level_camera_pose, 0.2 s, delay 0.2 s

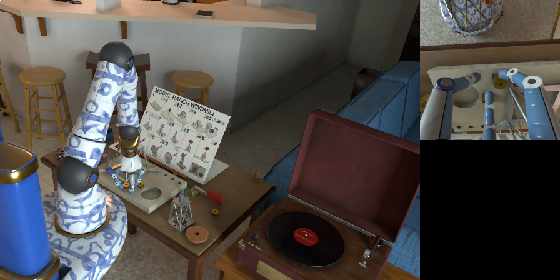R -228 950 1226, -1 100 -1, -35 0 94, 39, tips 0 -27 146, 28 10 146, -22 11 145. Base. Camera 1009, 4 51 86, 100 -8 0
R443738557499600499465500594039t500500500i500500500m500500500 B500500500

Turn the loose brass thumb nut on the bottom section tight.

R441738560499600500465500594039i495503499m498503502
